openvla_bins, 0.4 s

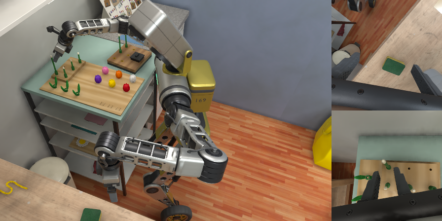R -567 -276 1452, -55 52 65, 11 -73 67, 30. L -170 236 921, -5 67 74, 11 74 -67, 110. Base. Camera 1056, 5 -67 -74

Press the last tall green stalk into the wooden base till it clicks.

111 143 148 128 128 128 70 128 128 128 128 128 128 255 128 128 128
